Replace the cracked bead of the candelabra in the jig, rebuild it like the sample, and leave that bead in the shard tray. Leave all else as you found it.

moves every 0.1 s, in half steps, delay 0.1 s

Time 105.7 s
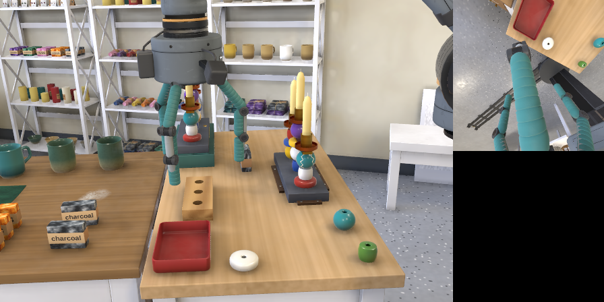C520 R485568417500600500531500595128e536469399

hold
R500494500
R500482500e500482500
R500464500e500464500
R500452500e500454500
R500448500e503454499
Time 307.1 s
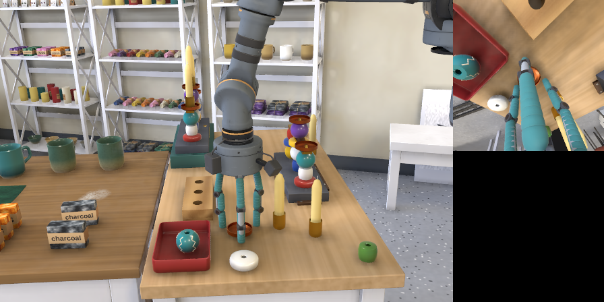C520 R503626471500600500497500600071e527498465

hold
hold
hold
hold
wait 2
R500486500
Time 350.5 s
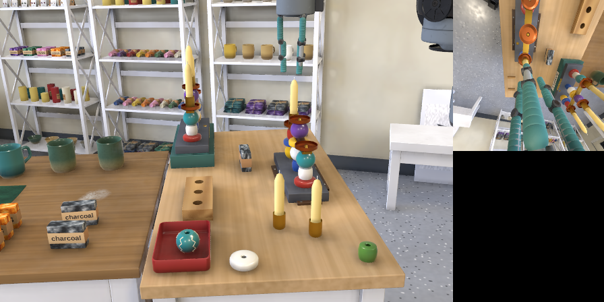C520 R543557563499600500440500420041e571471511

R482508420500390500500
R484520416500388500500e489472442
R484528416500388500500
R484532419500388500500
R485534420499388499500
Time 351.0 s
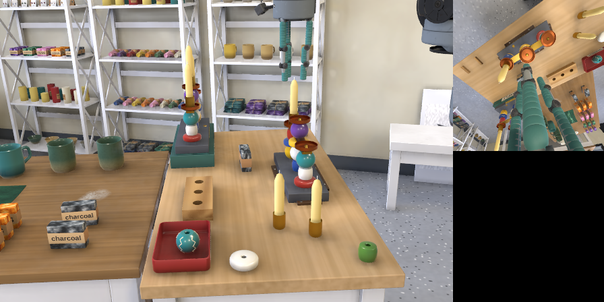C520 R539559543499600500534501406041e569462497

R482538420499388499500
R482538420500388500500
R484538419500388500500
R485538420500390500500
R483540422500390500500
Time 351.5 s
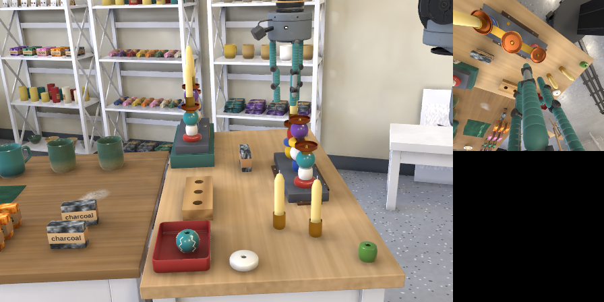C520 R534569522500600501598500482041e565458486

R484540422497388500500
R484540422499388499500
R483538422500390500500
R484536422499390501500
R485534423497390500500
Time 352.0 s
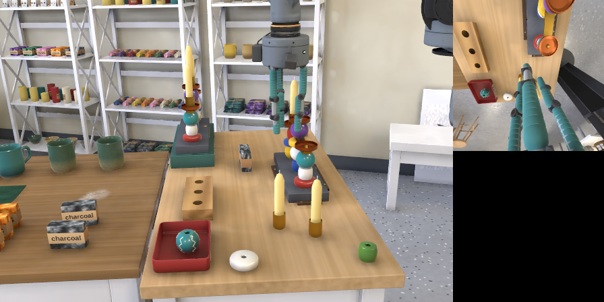C520 R530580500500600501566499575041e558458477

R485532429499388499500
R486526436500388500500
R489520445499390501500
R491514456499390501500
R494510464497392500500
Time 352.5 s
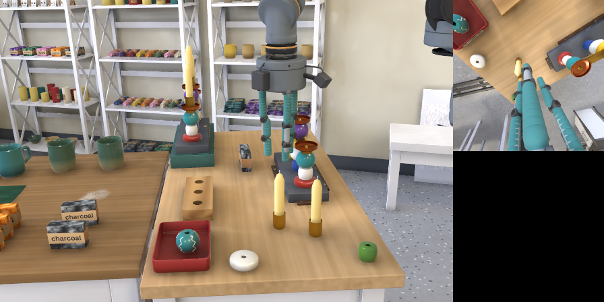C520 R526588482500600501469499595041e550460470

R495506474499412499500
R498502483500438500500
R497500491499466501500
hold
hold
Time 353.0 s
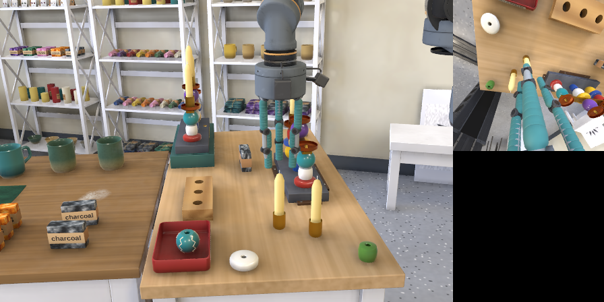C520 R525589476500600501415500553041e548461467

hold
R499538501
R499574501
R499590501
R499586501
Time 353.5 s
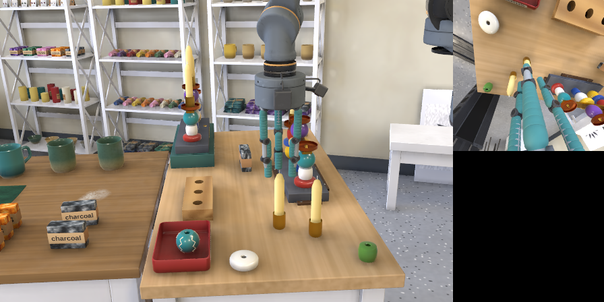C520 R525597476500600500415500552041e543467469

R500580500
R501574501
R500562503
R499550501
R500534500
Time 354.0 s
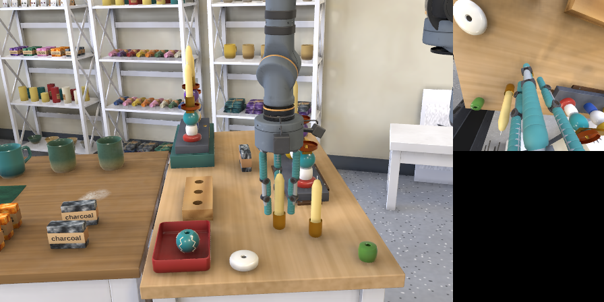C520 R525618476500600500415500552041e533485473

R501522499
R500510500500500500500
Re507504490
hold
R500500497500500500481
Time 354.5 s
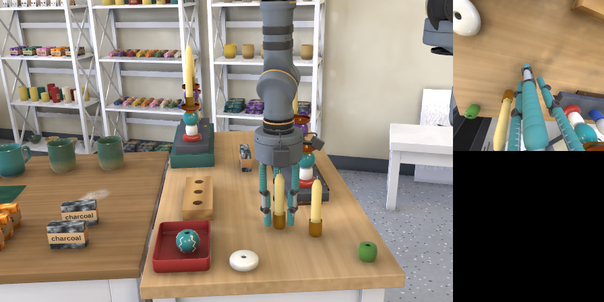C520 R525623476500600500415500552041e532490473

R500500500
hold
hold
hold
hold
